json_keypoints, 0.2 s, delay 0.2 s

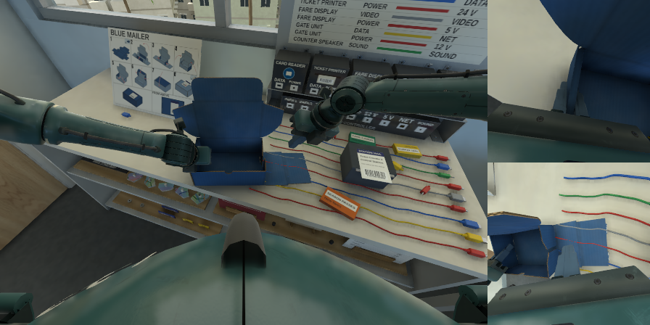R 516 -146 857, 27 33 -91, 9 -94 -32, 0. L 519 149 781, 57 2 -82, 1 -100 -1, 9. Base. Head 0 50. Camera 107 -1 1257, 64 0 -77, 0 -100 0
{"right": {"points": [483.7, -185.8, 965.9, 514.9, -136.7, 860.4, 516.7, -155.5, 854.1]}, "left": {"points": [449.7, 147.2, 879.5, 518.8, 134.7, 781.1, 518.4, 163.5, 781.4]}, "base": [0.0, 0.0, 0.000], "head": [0.000, 0.871]}

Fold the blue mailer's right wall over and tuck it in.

{"right": {"points": [511.5, -239.1, 926.1, 520.0, -170.6, 827.4, 521.1, -188.1, 817.4]}, "left": {"points": [464.2, 192.9, 878.5, 533.6, 184.0, 780.5, 533.2, 204.0, 780.4]}}
